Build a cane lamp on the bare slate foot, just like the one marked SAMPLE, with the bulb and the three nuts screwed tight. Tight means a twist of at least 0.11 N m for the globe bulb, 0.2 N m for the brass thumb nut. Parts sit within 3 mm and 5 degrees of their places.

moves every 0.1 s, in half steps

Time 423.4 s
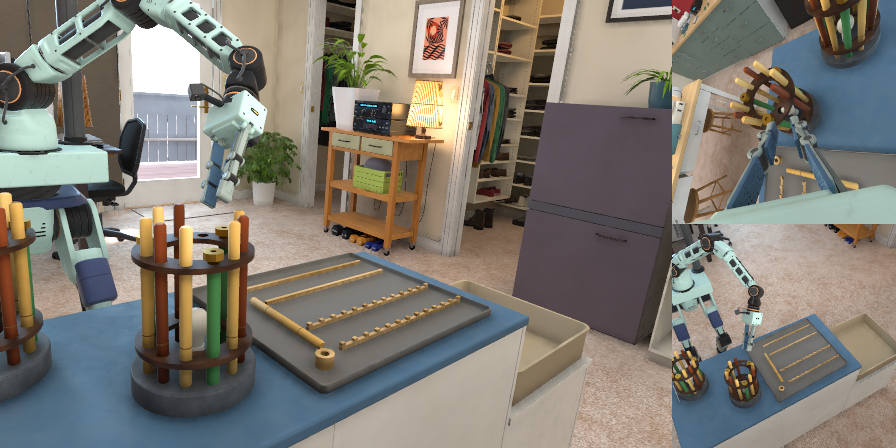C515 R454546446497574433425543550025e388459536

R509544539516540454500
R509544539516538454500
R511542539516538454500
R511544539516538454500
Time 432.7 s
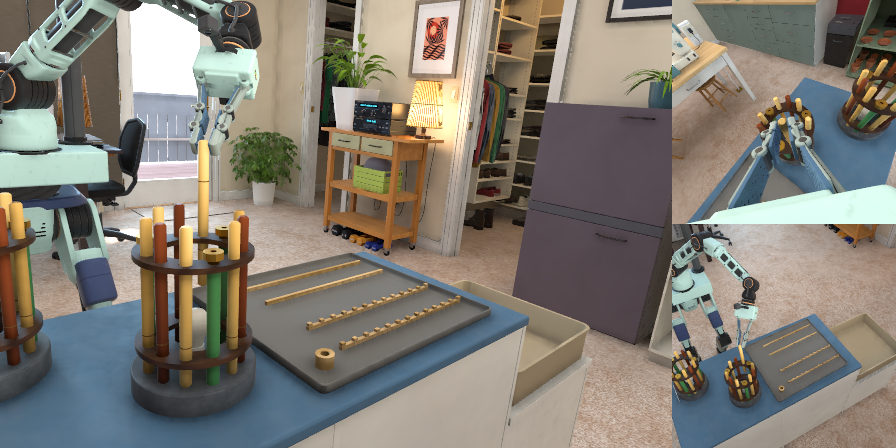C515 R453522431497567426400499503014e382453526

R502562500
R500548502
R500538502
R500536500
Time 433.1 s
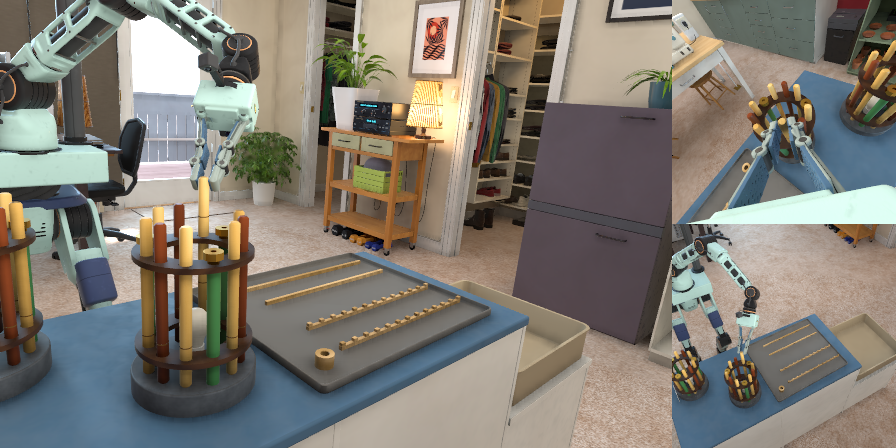C515 R453537432497567426400499503014e385457526

R500544500
R500544500
R502530500
R500514500
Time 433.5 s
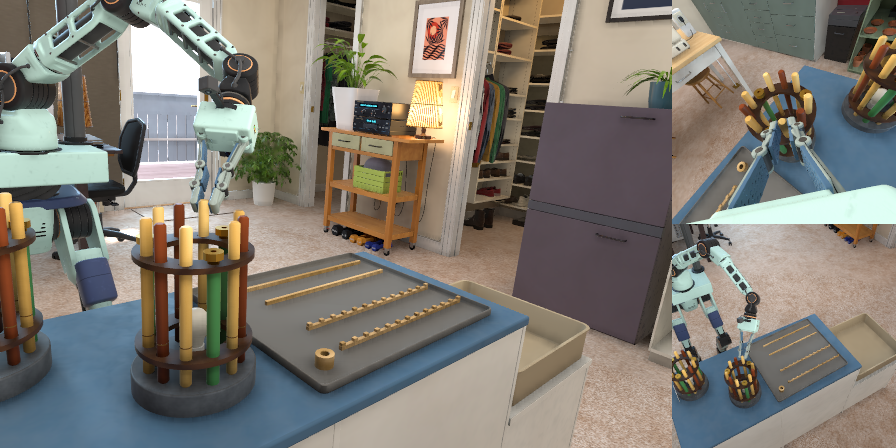C515 R453545432497567426400499503014e387460526

R500504500500500500500
hold
R500500500
hold
R500500500500500500510
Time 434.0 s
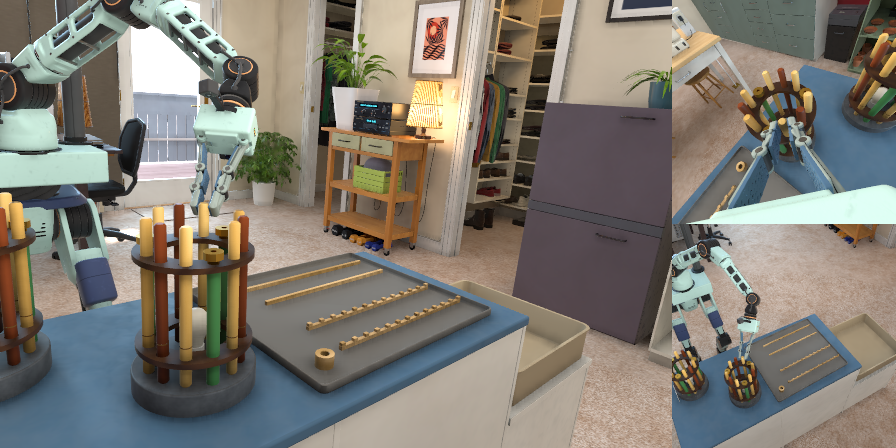C515 R453546432497567426400499503014e387461526

R500500500500500500507
hold
hold
hold
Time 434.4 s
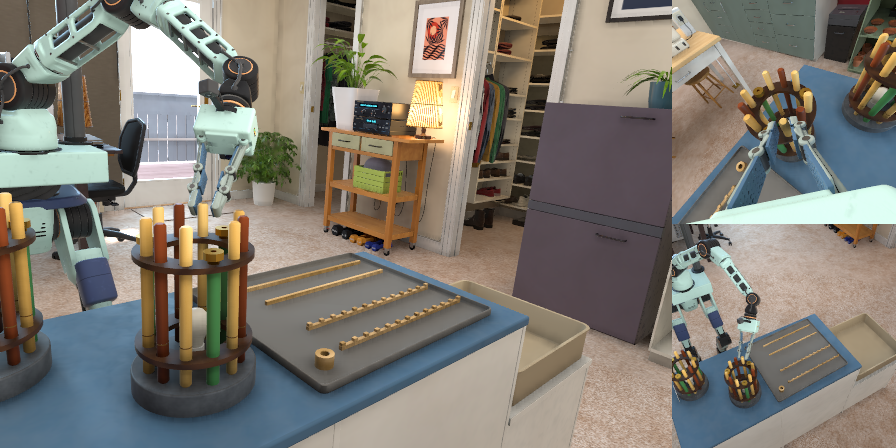C515 R453546432497567426400499503022e387461526

hold
hold
hold
R501488512
R500476526
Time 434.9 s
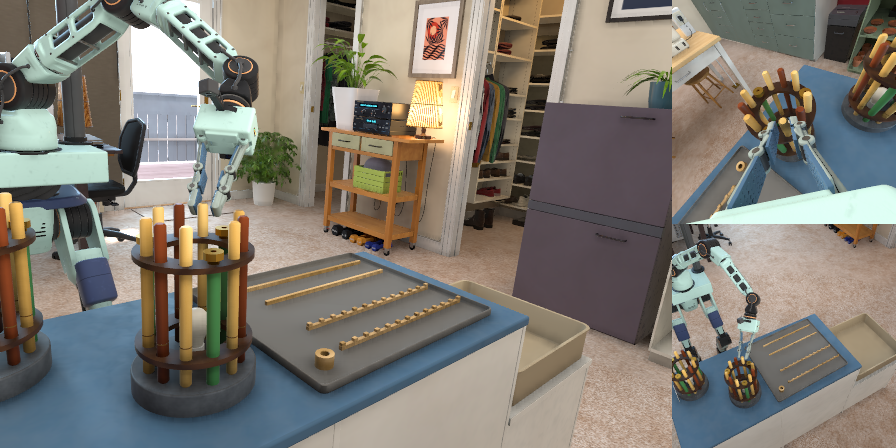C515 R453545432497567426400499503022e387460526

R498458544
R493444555500500500538
R479434554
R464430545
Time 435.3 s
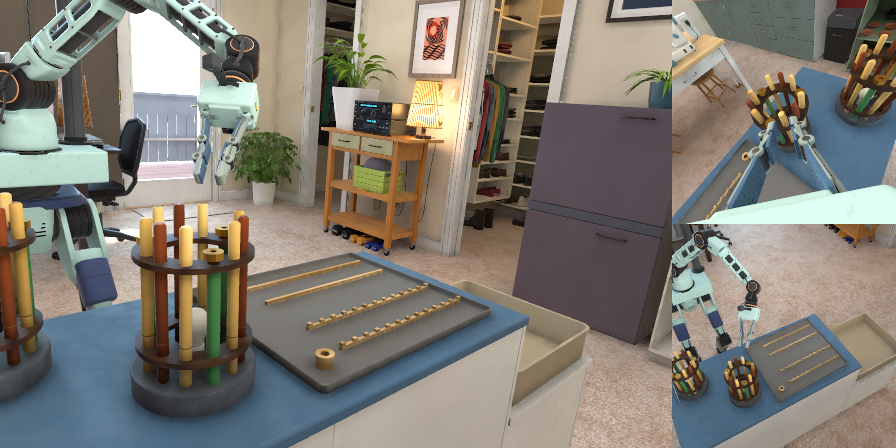C515 R452535442498567426400500503022e381450533

R450432530
R445438519
R455456510
R466470505
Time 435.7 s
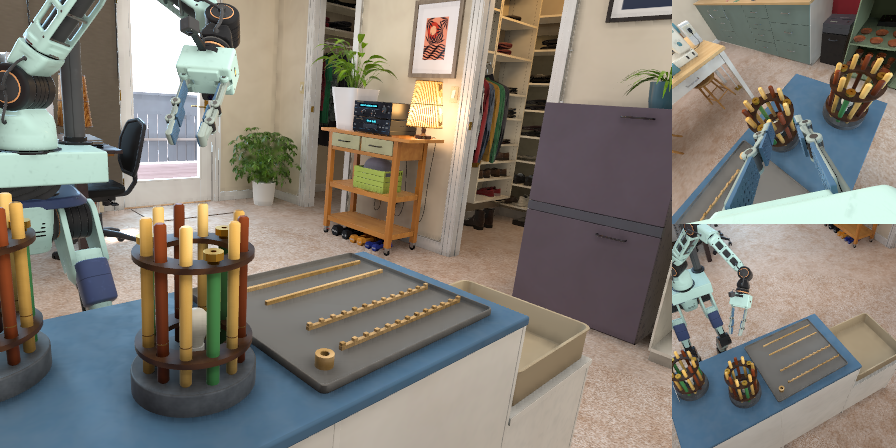C515 R440520448498567425400500503043e369439537

R484488501500502502500
R496496500
hold
hold
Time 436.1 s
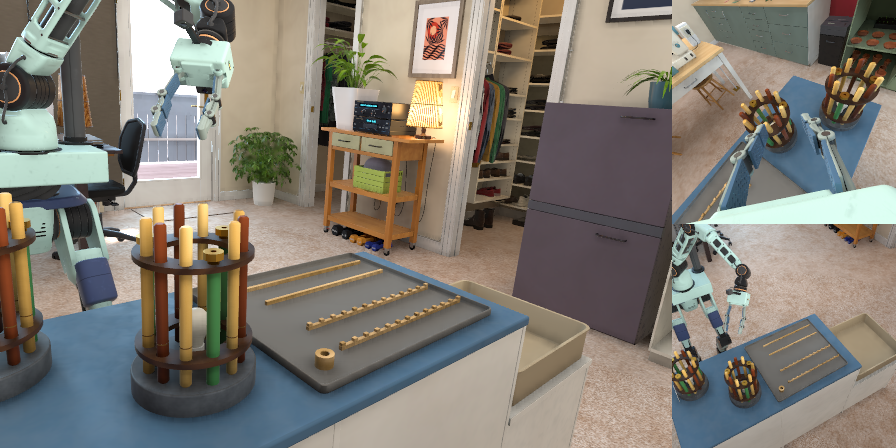C515 R438518448497567426400499503060e367437538

hold
hold
hold
hold
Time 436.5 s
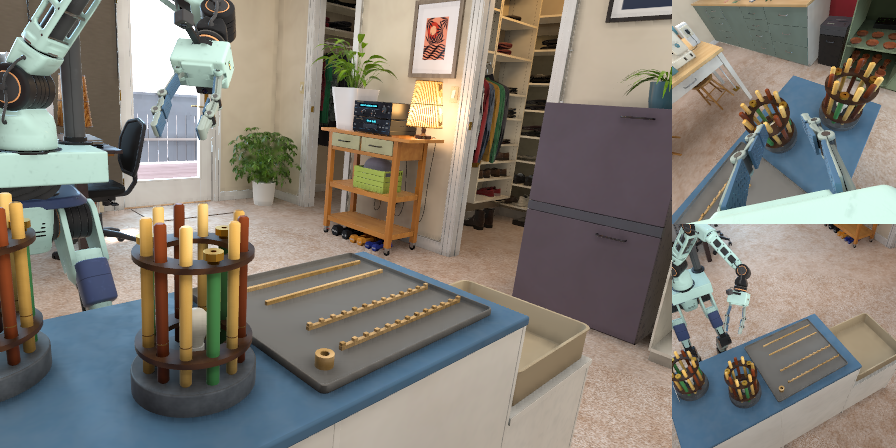C515 R438518448497567426400499503060e368437538

hold
hold
hold
hold
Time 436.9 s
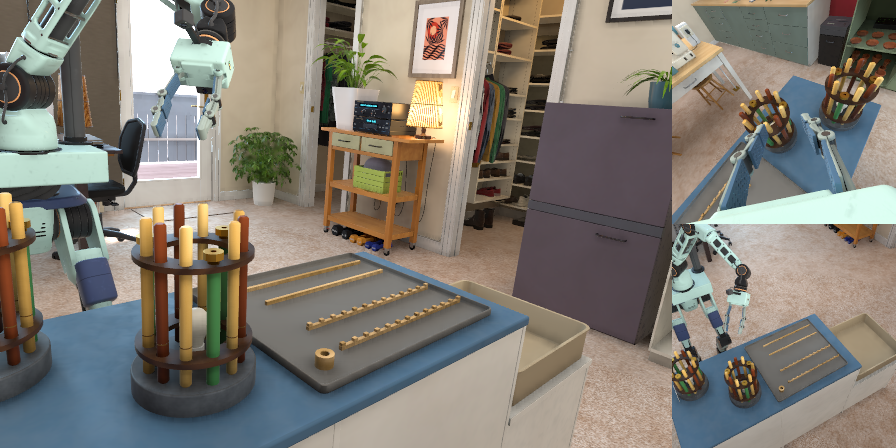C515 R438518448497567426400499503060e368437538

done
